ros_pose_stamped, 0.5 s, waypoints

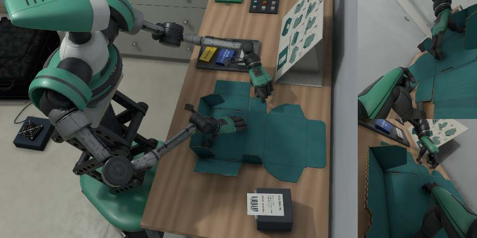R 518 8 -2, 2 2 -100, 63 78 2, 96, tips 15 -37 106, 22 129 107, 4 130 108, -12 130 105, -30 124 85. L 630 198 14, 27 -34 -90, -43 79 -43, 31, tips 15 -15 108, 16 -77 108, 6 -44 74, -10 -40 66, -21 -39 60. Base. Camera 744 -859 1290, -26 56 -79, 95 29 -11
right_pose: {position: {x: 0.5183, y: 0.0080, z: -0.0024}, orientation: {x: 0.334, y: 0.942, z: 0.011, w: 0.004}}
right_gripper: {position: 0.0960}
right_thumb: {thumb_x: 0.0149, thumb_y: -0.0368, thumb_z: 0.1056}
right_index: {index_x: 0.0215, index_y: 0.1293, index_z: 0.1071}
right_middle: {middle_x: 0.0039, middle_y: 0.1298, middle_z: 0.1084}
right_ring: {ring_x: -0.0125, ring_y: 0.1304, ring_z: 0.1047}
right_little: {little_x: -0.0303, little_y: 0.1240, little_z: 0.0847}
left_pose: {position: {x: 0.6296, y: 0.1985, z: 0.0136}, orientation: {x: -0.247, y: 0.942, z: -0.206, w: 0.092}}
left_gripper: {position: 0.0308}
left_thumb: {thumb_x: 0.0154, thumb_y: -0.0147, thumb_z: 0.1077}
left_index: {index_x: 0.0160, index_y: -0.0772, index_z: 0.1080}
left_middle: {middle_x: 0.0064, middle_y: -0.0437, middle_z: 0.0741}
left_ring: {ring_x: -0.0098, ring_y: -0.0401, ring_z: 0.0661}
left_little: {little_x: -0.0212, little_y: -0.0389, little_z: 0.0595}
base: {forward: 0.0000, left: 0.0000, turn_left: 0.000}

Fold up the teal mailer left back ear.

right_pose: {position: {x: 0.5170, y: 0.0064, z: -0.0125}, orientation: {x: 0.334, y: 0.942, z: 0.001, w: -0.004}}
right_thumb: {thumb_x: 0.0166, thumb_y: -0.0334, thumb_z: 0.1085}
right_index: {index_x: 0.0216, index_y: 0.1293, index_z: 0.1071}
right_middle: {middle_x: 0.0056, middle_y: 0.1238, middle_z: 0.1115}
right_ring: {ring_x: -0.0128, ring_y: 0.1304, ring_z: 0.1049}
right_little: {little_x: -0.0302, little_y: 0.1250, little_z: 0.0833}
left_pose: {position: {x: 0.6297, y: 0.1966, z: 0.0291}, orientation: {x: -0.260, y: 0.879, z: -0.362, w: 0.173}}
left_gripper: {position: 0.0272}
left_thumb: {thumb_x: 0.0188, thumb_y: -0.0186, thumb_z: 0.1060}
left_index: {index_x: 0.0160, index_y: -0.0774, index_z: 0.1072}
left_middle: {middle_x: 0.0064, middle_y: -0.0437, middle_z: 0.0749}
left_ring: {ring_x: -0.0098, ring_y: -0.0401, ring_z: 0.0667}
left_little: {little_x: -0.0209, little_y: -0.0387, little_z: 0.0601}
